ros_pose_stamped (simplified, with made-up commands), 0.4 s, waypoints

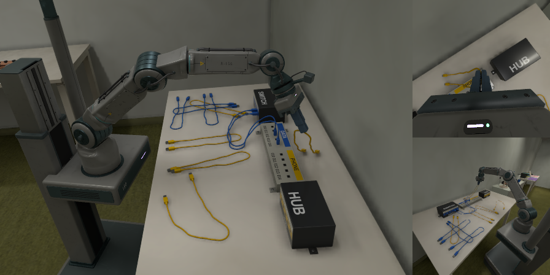R 800 -29 235, 46 -14 -88, -27 -96 1, 2. Base. Camera 755 -984 816, -22 81 -54, 97 21 -8
pose: {position: {x: 0.8003, y: -0.0288, z: 0.2355}, orientation: {x: 0.961, y: -0.129, z: 0.242, w: 0.038}}
gripper: {position: 0.0021}
base: {forward: 0.0000, left: 0.0000, turn_left: 0.000}

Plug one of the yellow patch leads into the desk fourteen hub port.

pose: {position: {x: 0.6846, y: -0.0874, z: 0.2114}, orientation: {x: 0.964, y: -0.203, z: 0.168, w: 0.044}}
gripper: {position: 0.0000}
